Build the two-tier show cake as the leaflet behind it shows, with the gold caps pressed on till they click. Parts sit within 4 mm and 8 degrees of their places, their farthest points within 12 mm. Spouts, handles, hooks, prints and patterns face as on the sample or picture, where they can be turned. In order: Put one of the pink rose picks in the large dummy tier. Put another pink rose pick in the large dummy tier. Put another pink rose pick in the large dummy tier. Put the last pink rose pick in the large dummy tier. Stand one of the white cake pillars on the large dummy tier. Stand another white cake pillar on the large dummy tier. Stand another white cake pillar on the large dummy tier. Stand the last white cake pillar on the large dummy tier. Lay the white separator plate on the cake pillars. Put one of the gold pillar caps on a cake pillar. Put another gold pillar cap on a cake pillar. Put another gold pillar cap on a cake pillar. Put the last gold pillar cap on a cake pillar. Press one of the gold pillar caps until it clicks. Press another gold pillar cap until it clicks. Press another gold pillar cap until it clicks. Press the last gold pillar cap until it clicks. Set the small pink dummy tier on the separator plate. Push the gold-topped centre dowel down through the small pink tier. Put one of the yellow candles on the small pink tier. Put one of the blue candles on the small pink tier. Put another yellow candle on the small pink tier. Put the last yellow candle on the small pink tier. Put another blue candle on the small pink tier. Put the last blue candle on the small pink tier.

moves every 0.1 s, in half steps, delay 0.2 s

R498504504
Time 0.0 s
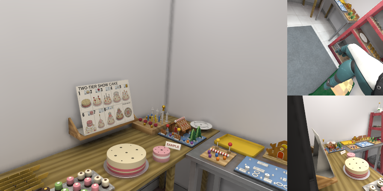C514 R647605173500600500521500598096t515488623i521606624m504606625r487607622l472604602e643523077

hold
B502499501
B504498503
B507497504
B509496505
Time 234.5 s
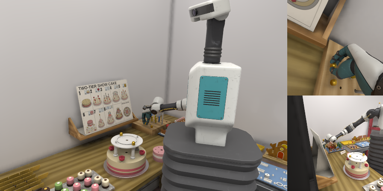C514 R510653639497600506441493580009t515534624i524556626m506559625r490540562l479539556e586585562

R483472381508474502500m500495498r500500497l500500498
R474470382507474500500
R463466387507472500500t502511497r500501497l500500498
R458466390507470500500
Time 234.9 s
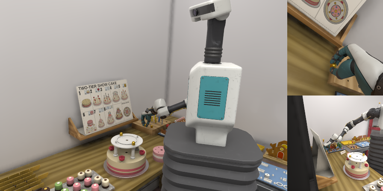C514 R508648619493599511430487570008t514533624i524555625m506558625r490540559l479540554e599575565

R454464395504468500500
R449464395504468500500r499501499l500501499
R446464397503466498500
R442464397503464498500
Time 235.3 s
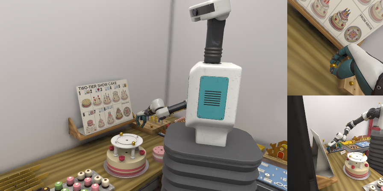C514 R497642597490598514417484553009t514533624i524555625m506558625r490541557l479540552e601577563

R443462399504462495500i498494498r500501499l500501499
R443462399503462493500
R444462401503460493500
R444462398501458494500
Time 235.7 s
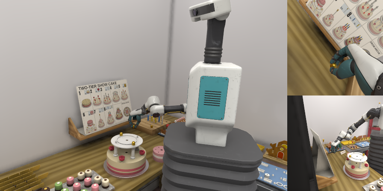C514 R486634578489598514406485532009t515533624i524556625m506558625r490542556l478542551e595593553

R447462399500458493500
R450464399500458493500
R454468402498458492500
R458470401498458492500
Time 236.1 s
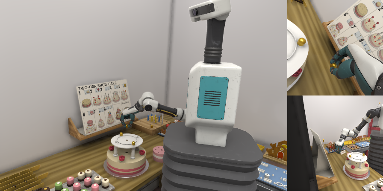C514 R476627560490599512401489506009t515533624i524556625m506558625r490542556l478542551e581607541

R464470403498458492500
R468472402499460494500
R475474403496458493500
R481480401494458494500
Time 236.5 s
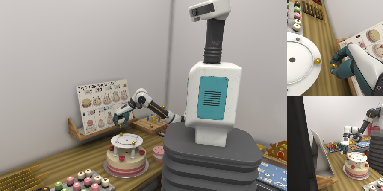C514 R470622545492599509402493483009t515533624i524556625m506558625r490542556l478542551e568613530

R489484406494458494500
R495488404494460494500
R503496409494462494500
R509504415494464494500
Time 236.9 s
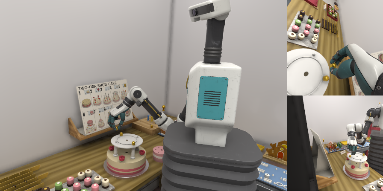C514 R467617525494600503411496454009t515533624i524556625m506558625r490542556l478542551e551616513

R510516435495470496500
R506522456495478496500
R504520476
hold
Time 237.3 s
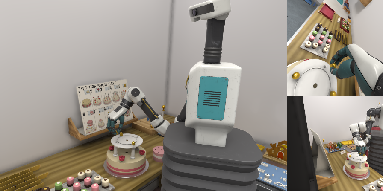C514 R469619513497600498422497438009t515533624i524556625m506558625r490542556l478542551e547617503

hold
R499502494
hold
R499506494
R501514494
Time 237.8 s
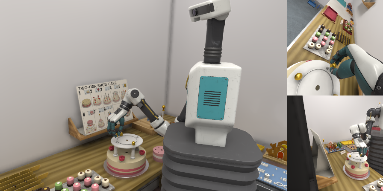C514 R469620512498600498423497437009t515533624i524556625m506558625r490542556l478542551e547617502

R503524493
R503526493
R500526493
R500522493
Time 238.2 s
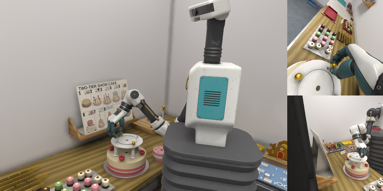C514 R469622512498600498423497437009t515533624i524556625m506558625r490542556l478542551e549617502

R500522493
R501522494
R501520494
R501514494
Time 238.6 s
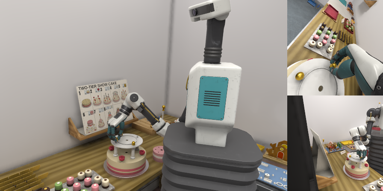C514 R469627512498600498423497437009t515533624i524556625m506558625r490542556l478542551e551618501

hold
hold
Rt501508498i499494498m500496498r500501500
R501500494t500503499i499498499m500498499
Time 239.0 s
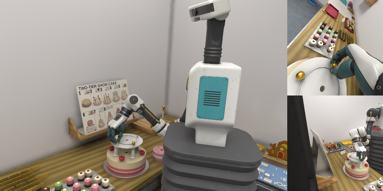C514 R469629512498600498423497437009t514534624i524556625m506559625r490542556l478542551e552618501

R501498494t500499500i500501500m500501500r500499500
Rt500497500i500503500m500503500r500499500
Rt501495500i500505500m500505500
Rt501494500i500510500m500507500r500499502l500499501
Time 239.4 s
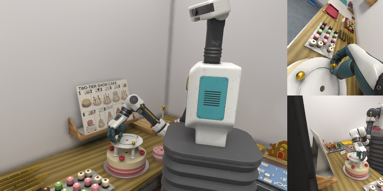C514 R469629512498600498423497437010t514532624i524557625m506559625r490543556l478542551e552618501

R499500494t501497500i500508500m500505500r500499506l501498505
Ri500505500m500502500r500499505l500498504
Ri500501500l501498504
Rr500500502l501498503
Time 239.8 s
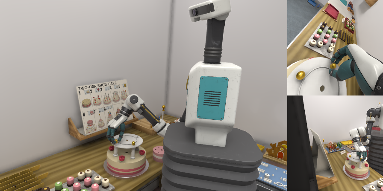C514 R469628512498600498423497437024t515527624i524566625m506566625r490541560l479540554e552618501

R501498494t500494500i500506500m500506500r500500502
R501478494500502500500t500493500i500507500m500507500l500500502
R500456500500508500500r500500502
R502440522499520498500r500500502l500500501
